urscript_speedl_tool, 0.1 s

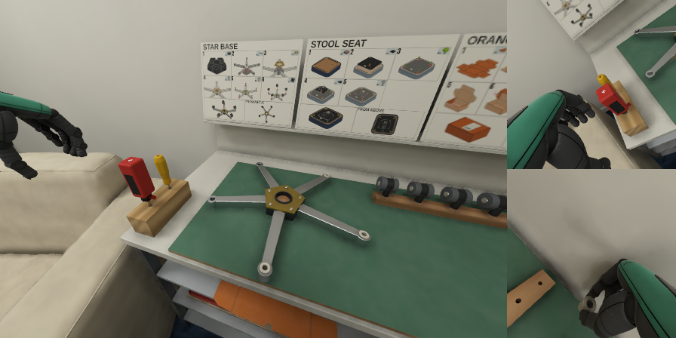R 822 370 87, 6 100 0, 100 -6 -6, 4, tips 15 32 124, 16 59 125, 6 45 65, -10 41 58, -21 40 52. L -364 153 271, 0 100 -1, -20 -1 -98, 62, tips 15 -8 124, 21 -85 126, 4 -85 125, -12 -86 122, -27 -88 109. Base. Head 0 20. Camera 436, 0 54 84, 100 0 0

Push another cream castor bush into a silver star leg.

speedl(in_tool([0.055, -0.112, -0.080, 0.00, 0.01, -0.22]), a=5) # right
rq_move(255) # right
set_thumb([0.000, 0.000, 0.000]) # right
set_index([0.000, 0.000, 0.000]) # right
set_middle([0.000, 0.011, -0.013]) # right
set_ring([-0.009, 0.007, -0.016]) # right
set_little([0.000, 0.000, 0.000]) # right
speedl(in_tool([0.000, 0.000, 0.000, 0.00, 0.00, 0.00]), a=5) # left
rq_move(91) # left
set_thumb([0.000, 0.000, 0.000]) # left
set_index([0.000, 0.000, 0.000]) # left
set_middle([0.000, 0.000, 0.000]) # left
set_ring([0.000, 0.000, 0.000]) # left
set_little([0.000, 0.000, 0.000]) # left
set_base([0.000, 0.000, 0.00])
set_head([0.00, 0.00])
